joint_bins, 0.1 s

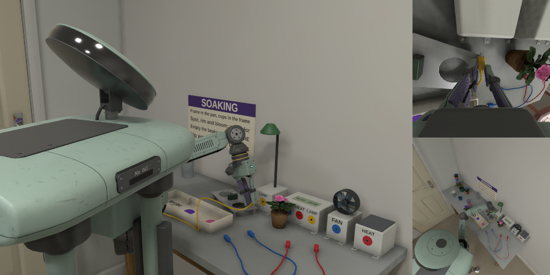R joints -38 95 74 87 69 95 146, 752 -127 63, -10 -33 -94, -31 -89 34, 13. Torso joints 611. Base. Camera -497 -547 603, 88 42 -23, 44 -90 0

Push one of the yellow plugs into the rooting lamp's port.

129 128 128 127 128 128 130 1 128 128 128 128
